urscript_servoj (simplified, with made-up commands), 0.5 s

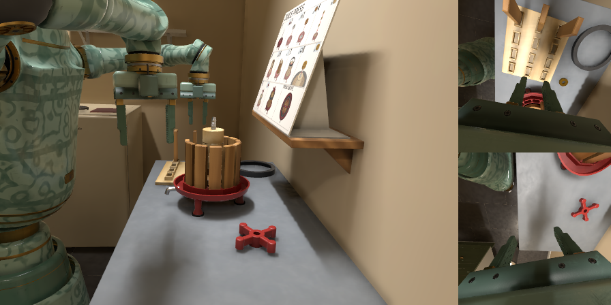R joints 124 53 -98 131 -117 116 -70, 394 -227 230, 4 -12 -99, 95 30 0, 76. L joints 112 47 -95 108 133 -109 4, 492 214 198, 0 -1 -100, 100 -2 0, 32. Torso joints 244. Base. Camera 486 -851 362, 10 96 -24, 99 -10 4
right: servoj([2.1618, 0.9337, -1.7181, 2.2827, -2.0364, 2.0301, -1.2250])
right: rq_move(79)
left: servoj([1.9620, 0.8285, -1.6612, 1.8866, 2.3184, -1.9018, 0.0713])
left: rq_move(181)
set_torso([0.244])
set_base([0.000, 0.000, 0.0000])

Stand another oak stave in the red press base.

left: servoj([1.8425, 0.9353, -1.6052, 1.6339, 2.2358, -1.9247, -0.2978])
set_base([0.000, 0.000, 0.0001])
